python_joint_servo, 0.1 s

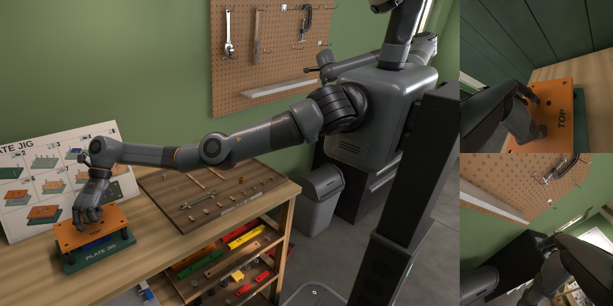R joints 48 105 -60 133 44 -98 105, 475 -469 296, -5 -36 -93, 49 -82 29, 96, tips 17 -13 122, 29 106 123, 6 107 125, -18 107 121. L joints 42 44 -4 30 2 -90 103, 511 695 92, -1 1 -100, 57 -82 -1, 25, tips 17 -19 123, 26 -75 125, 6 -45 64, -14 -43 56. Torso joints 781. Base. Camera -226 828 687, 64 -59 -49, -67 -74 1
right.servo_j([0.839, 1.828, -1.056, 2.328, 0.768, -1.703, 1.836])
right.gripper.move(0.096)
right.move_thumb(0.017, -0.013, 0.122)
right.move_index(0.029, 0.106, 0.123)
right.move_middle(0.006, 0.107, 0.125)
right.move_ring(-0.018, 0.107, 0.121)
left.servo_j([0.729, 0.761, -0.072, 0.525, 0.038, -1.573, 1.798])
left.gripper.move(0.025)
left.move_thumb(0.017, -0.019, 0.123)
left.move_index(0.026, -0.075, 0.125)
left.move_middle(0.006, -0.045, 0.064)
left.move_ring(-0.014, -0.043, 0.056)
torso.move(0.781)
base.move(0.000, 0.000, 0.000)

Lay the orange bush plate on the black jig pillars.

right.servo_j([0.837, 1.834, -1.057, 2.330, 0.768, -1.697, 1.838])
right.move_index(0.029, 0.106, 0.124)
left.servo_j([0.714, 0.758, -0.065, 0.542, 0.035, -1.575, 1.802])
left.gripper.move(0.010)
left.move_thumb(0.022, -0.045, 0.116)
left.move_index(0.024, -0.050, 0.118)
left.move_ring(-0.013, -0.043, 0.056)
